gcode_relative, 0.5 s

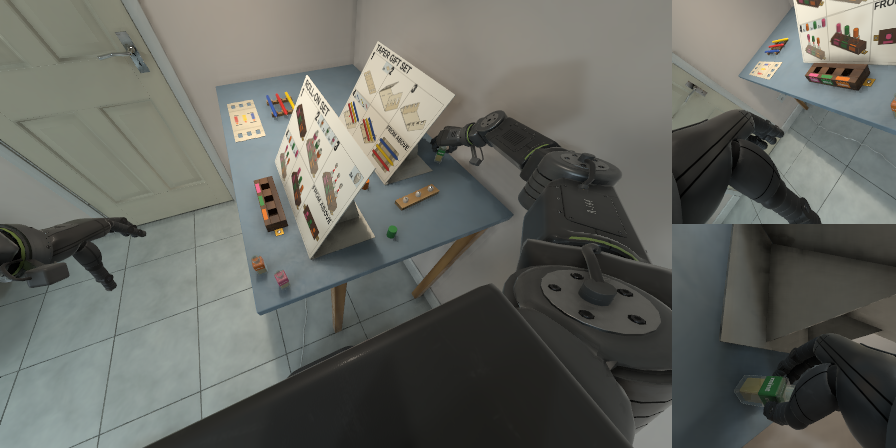R 590 -624 49, 38 -41 -83, 74 67 0, 22, tips 12 20 105, 20 55 105, 5 56 105, -8 34 56, -18 33 50. L 421 240 191, 0 0 -100, -94 34 0, 81, tips 13 10 103, 18 -89 104, 3 -90 105, -11 -90 102, -24 -88 86. Base. Camera 120 -28 540, 53 -22 -82, -38 -92 0

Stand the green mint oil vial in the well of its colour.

T1 G91 G1 X0.4 Y-0.4 Z11.2 A0.0 B0.0 C0.0 S4.7
T1 M100 (thumb) 1.9 16.2 -3.3
T1 M100 (index) -0.9 -2.9 -1.7
T1 M100 (middle) 0.0 -9.7 -1.7
T1 M100 (ring) 0.0 -0.3 -2.9
T1 M100 (little) 0.7 0.1 -2.2
